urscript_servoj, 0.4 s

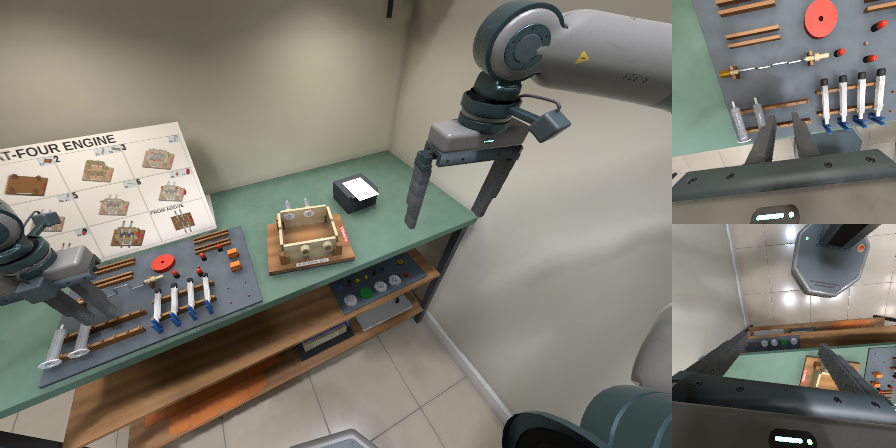R joints 119 60 -95 129 -66 97 -111, 430 -294 273, 0 0 -100, 0 100 0, 128. L joints 88 71 -92 118 88 -87 -121, 497 405 79, 0 -1 -100, 19 -98 1, 29. Torso joints 647. Base. Head -13 43. Camera 135 -18 578, 71 -17 -68, -23 -97 0
servoj([2.0829, 1.0533, -1.6540, 2.2434, -1.1463, 1.6930, -1.9352]) # right
rq_move(0) # right
servoj([1.5404, 1.2311, -1.6007, 2.0654, 1.5337, -1.5179, -2.1127]) # left
rq_move(198) # left
set_torso([0.647])
set_base([0.000, 0.000, 0.0000])
set_head([-0.2301, 0.7510])

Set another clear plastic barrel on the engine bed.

servoj([2.0821, 1.0520, -1.6547, 2.2417, -1.1475, 1.6936, -1.9360]) # right
servoj([1.5230, 1.3391, -1.5993, 2.0558, 1.5284, -1.5110, -2.2063]) # left
set_base([0.000, 0.000, 0.0002])
